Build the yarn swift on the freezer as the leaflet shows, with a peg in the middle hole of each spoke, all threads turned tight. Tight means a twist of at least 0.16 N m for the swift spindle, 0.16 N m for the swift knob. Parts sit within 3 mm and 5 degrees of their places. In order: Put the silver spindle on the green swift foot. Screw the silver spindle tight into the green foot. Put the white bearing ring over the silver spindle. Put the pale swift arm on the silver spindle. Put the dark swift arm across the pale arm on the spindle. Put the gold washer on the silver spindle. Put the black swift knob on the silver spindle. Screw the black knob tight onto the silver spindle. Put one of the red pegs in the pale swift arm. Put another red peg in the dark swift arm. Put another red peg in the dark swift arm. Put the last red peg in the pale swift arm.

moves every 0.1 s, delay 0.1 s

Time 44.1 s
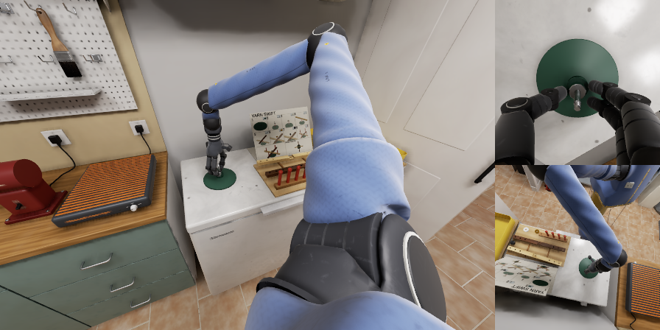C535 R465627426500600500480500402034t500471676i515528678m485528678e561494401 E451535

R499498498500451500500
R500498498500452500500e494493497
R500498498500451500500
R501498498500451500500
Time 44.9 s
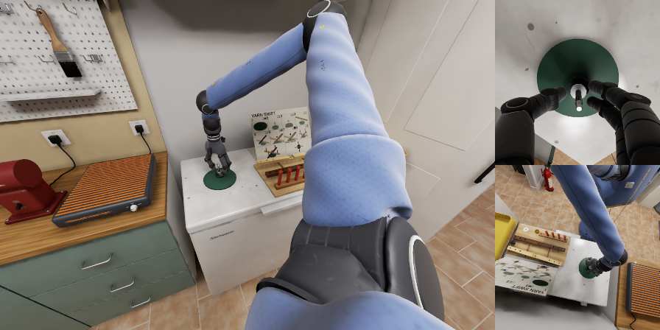C535 R465627425501600500596500473034t500471676i515528678m485528678e555484397 E451535

R501498498500451500500
R501498498500451500500e493492496
R501498499500450500500
R501498499500451500500
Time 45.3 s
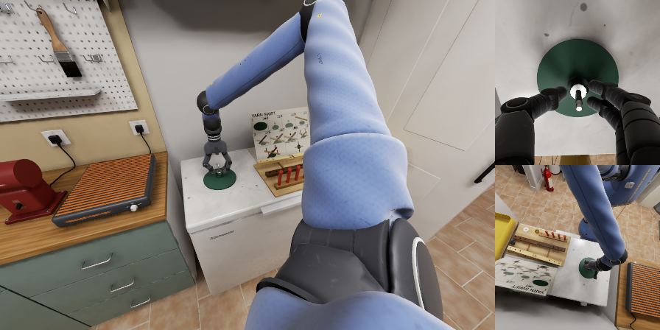C535 R466627425500600501589499546034t500471676i515528678m485528678e552478394 E451535

R501498499499451500500
R500497499500461500500
R500498499500480500500
hold
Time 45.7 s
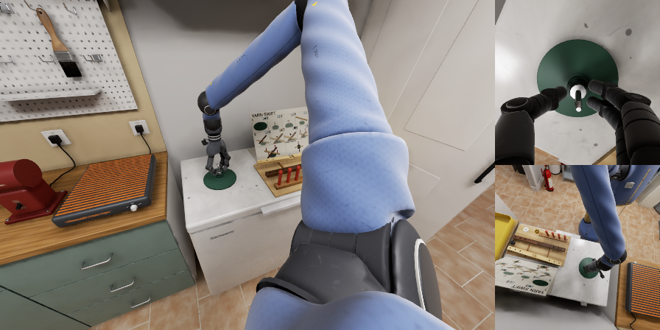C535 R466627425500600500552499585034t500471676i515528678m485528678e548473391 E451535

hold
R500498499t500504500i500494499m500496500
hold
Rt500504500i500494500m500496500
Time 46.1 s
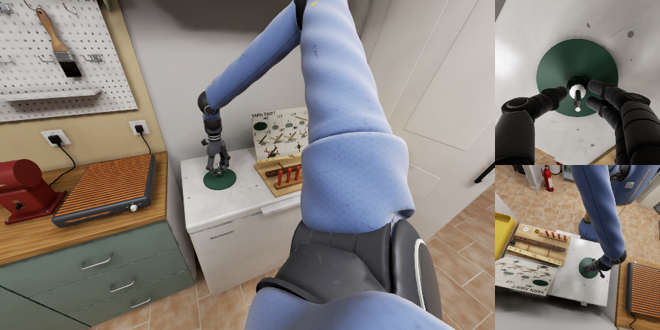C535 R466627425500600500552500585028t500474676i515524678m485525678e548473391 E451535

Rt500504500i500495500m500496500
Rt500504500i500496500m500496500
Rt500504500i500495500m500496500
Rt500499500i500495500m500496500
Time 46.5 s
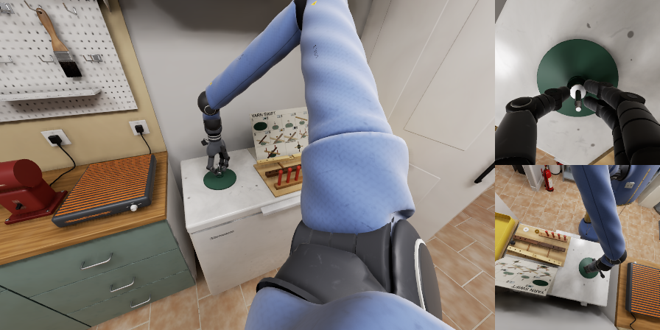C535 R466627425500600500552500585021t500477677i515519678m485521678e548473391 E451535

Ri500501500m500496500
Ri500501499m500496500
Rm500496500
Ri500499500m500501500
Rt500508497i500493498m500495498
Rt500514495i500489496m500491496
Rt500514495i500488496m500489496
R500498498500509501500t500515494i500487495m500489495
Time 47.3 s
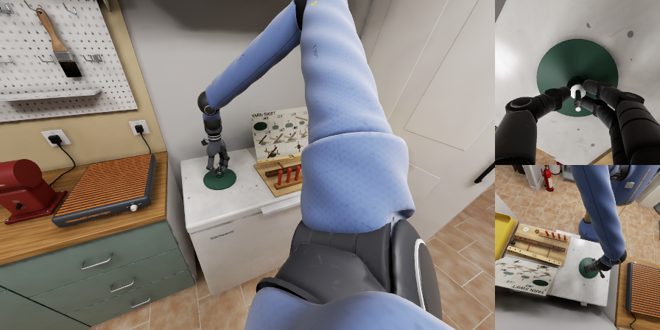C535 R466627425500600500552500585016t500478676i515518677m485516677e548473391 E451535

R500498498500528501500t500518493i500485495m500487495
R500498499501544500500t500519492i500483494m500486494e510517510
R499499499501549500500t500522491i500481493m500484494
R499499499500549500500t500525488i500479491m500482492
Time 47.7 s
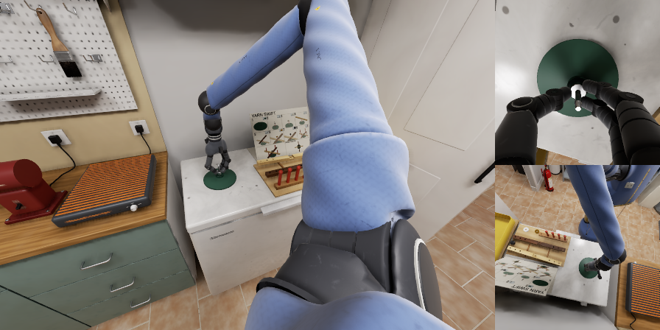C535 R466627425500600500580500560014t500479675i515517678m485514677e551476393 E451535

R499499499500549500500
R499499499500549500500t500526488i500478490m500482492
R499499499500549500500e507518509
R499499499500550500500
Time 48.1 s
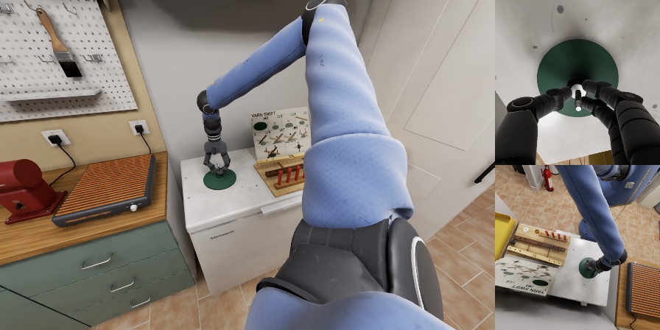C535 R465627426500600500598500480013t500480675i515517678m485514677e556484397 E451535

R499499499501549500500
R499499499501549500500
R499499499500549500500e506517508
R499499499500549500500
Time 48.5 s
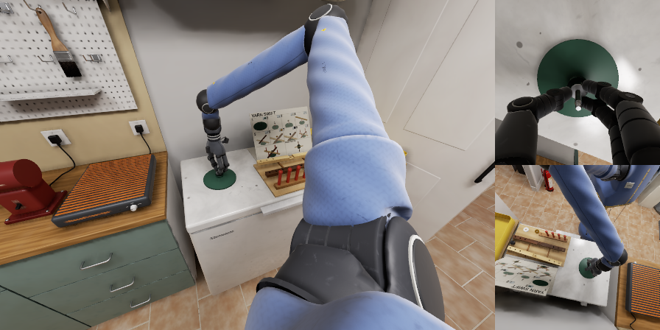C535 R465626426500600500566500425013t500480675i515517678m485514677e558488399 E451535

R500500499500549500500t500523489m500483493
R500500499500549500500t500521491i500480492m500485494
R500500499500549500500t500518493i500483493m500487496
R500500499500550500500t500514495i500486495m500491497e505516506
